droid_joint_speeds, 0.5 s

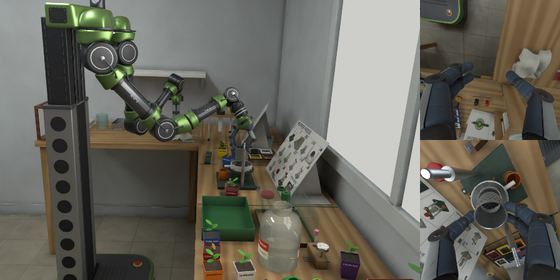R joints -25 35 81 -32 -91 -132, 659 -16 970, 0 0 -100, -85 52 0, 49, tips 0 -33 145, 12 32 147, -12 33 147. L joints 45 7 127 -28 -102 -147, 334 543 978, 1 -1 -100, -3 100 -1, 57, tips 0 37 145, 12 -37 147, -12 -36 147. Torso joints 623. Base. Camera 433 -1623 1451, 5 96 -27, 100 -4 3

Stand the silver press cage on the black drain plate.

[0.00, -0.01, -0.09, 0.01, 0.08, 0.03, 0.73, 0.000, 0.000, 0.000, 0.000, 0.000, 0.000, 0.000, 0.000, 0.000, 0.00, 0.00, 0.00, 0.00, 0.00, 0.00, 0.55, 0.000, 0.000, 0.000, 0.000, 0.000, 0.000, 0.000, 0.000, 0.000, 0.000, 0.000, 0.000, 0.000]
